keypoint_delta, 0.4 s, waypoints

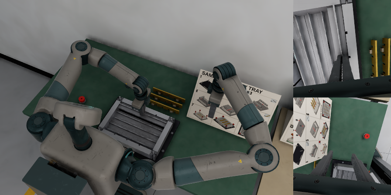R 269 1128 728, 0 100 0, -44 0 -90, 60. L -69 1388 881, 0 100 0, 45 0 89, 4. Base. Camera 1455, -3 81 58, 100 3 0

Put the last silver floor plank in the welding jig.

R500500500 L501512501499500496503499504 B500500500
